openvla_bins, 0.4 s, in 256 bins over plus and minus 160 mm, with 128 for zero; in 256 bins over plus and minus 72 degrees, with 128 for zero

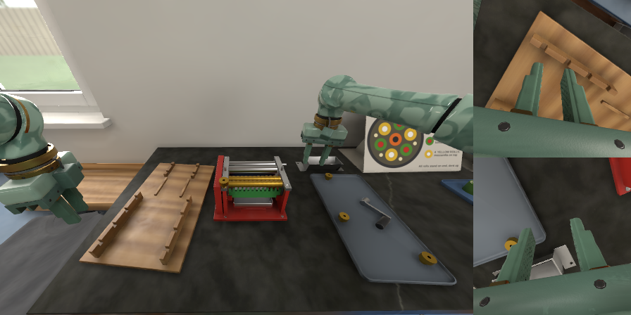R 256 9 525, 0 83 56, -98 -12 17, 40. L -345 118 340, -1 83 56, -27 -54 79, 22. Base. Head -1 34. Camera 1349, 0 -82 -57

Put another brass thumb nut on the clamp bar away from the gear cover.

184 143 167 129 115 119 94 128 128 128 128 128 128 50 128 128 128 128 128
